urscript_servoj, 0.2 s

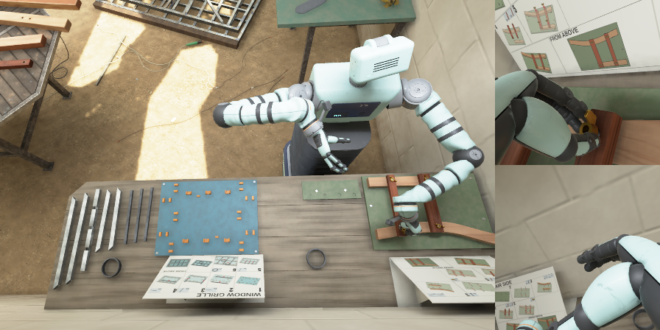R joints 75 90 -16 138 -114 66 -70, 376 -118 1336, 23 91 -34, 97 -25 -1, 81, tips 13 -10 103, 18 89 104, 3 90 105. L joints 80 50 -78 95 90 -116 154, 559 212 935, 1 -1 -100, -62 -78 0, 9, tips 13 -26 104, 20 -47 105, 5 -48 105. Torso joints 263. Base. Camera 707 -390 2136, -36 -4 -93, 1 100 -5
servoj([1.3034, 1.5702, -0.2828, 2.4119, -1.9924, 1.1460, -1.2277]) # right
rq_move(0) # right
set_thumb([0.013, -0.010, 0.103]) # right
set_index([0.018, 0.089, 0.104]) # right
set_middle([0.003, 0.090, 0.105]) # right
servoj([1.3930, 0.8727, -1.3534, 1.6641, 1.5715, -2.0302, 2.6895]) # left
rq_move(226) # left
set_thumb([0.013, -0.026, 0.104]) # left
set_index([0.020, -0.047, 0.105]) # left
set_middle([0.005, -0.048, 0.105]) # left
set_torso([0.263])
set_base([0.000, 0.000, 0.0000])

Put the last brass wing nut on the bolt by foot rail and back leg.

servoj([1.2732, 1.0018, -1.2473, 1.8007, 1.2870, -1.6688, 2.0840]) # left
rq_move(255) # left
set_thumb([0.014, -0.031, 0.103]) # left
set_index([0.019, -0.043, 0.104]) # left
set_middle([0.006, -0.047, 0.105]) # left
set_base([0.000, 0.000, -0.0007])
